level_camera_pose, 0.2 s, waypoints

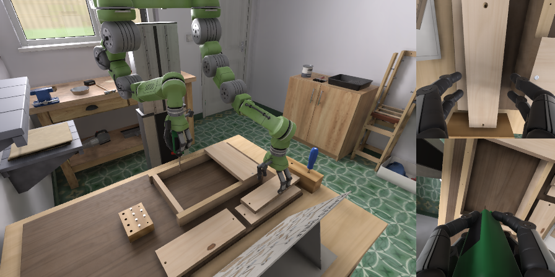R -125 475 721, -2 100 -1, 79 1 -61, 19, tips 20 -16 144, 18 18 146, -18 16 145, -18 -17 145. L 261 620 672, 0 100 0, -62 0 79, 86, tips 18 51 147, 18 -51 147, -18 -50 147, -18 51 146. Base. Camera 700, -1 52 86, 100 1 0
R469619430498600499579501439019t500500500i500500500m500500500r500500500 L565655418500600500438500579086t500500500i500500500m500500500r500500500 B500500500

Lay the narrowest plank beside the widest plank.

R469618430498600499579501439004t498536476i500447457m500449458r504552458 L566655418500600500438500579087
